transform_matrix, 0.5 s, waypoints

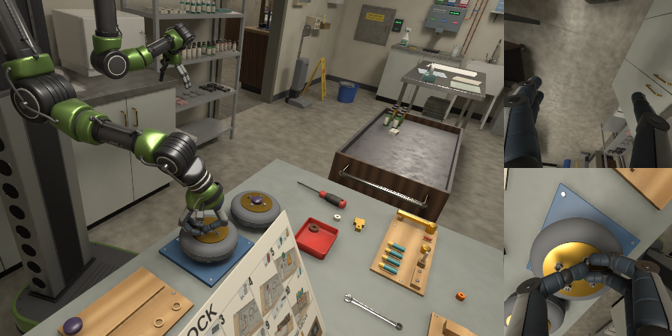R 611 -236 75, -2 0 -100, -95 -30 2, 0, tips 0 -8 129, 12 10 131, -12 1 128. L 166 550 193, 4 13 -99, -98 17 -1, 126, tips 0 75 145, 12 -74 147, -12 -74 147. Base. Camera 816 -837 648, -14 85 -50, 97 23 12
right matrix: 0.298 -0.954 -0.017 0.611 -0.954 -0.298 0.001 -0.236 -0.006 0.016 -1.000 0.075; gripper: 0.000; thumb: 0.000 -0.008 0.129; index: 0.012 0.010 0.131; middle: -0.012 0.001 0.128
left matrix: -0.169 -0.985 0.035 0.166 -0.976 0.172 0.133 0.550 -0.137 -0.012 -0.991 0.193; gripper: 0.126; thumb: 0.000 0.075 0.145; index: 0.012 -0.074 0.147; middle: -0.012 -0.074 0.147
base: 0.000 0.000 0.000

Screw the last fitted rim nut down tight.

right matrix: 0.113 -0.994 0.000 0.613 -0.994 -0.113 0.001 -0.237 -0.002 0.000 -1.000 0.074; gripper: 0.001; thumb: 0.000 0.002 0.123; index: 0.012 -0.001 0.125; middle: -0.012 -0.001 0.126
left matrix: -0.169 -0.985 0.037 0.166 -0.976 0.172 0.133 0.550 -0.138 -0.013 -0.990 0.193
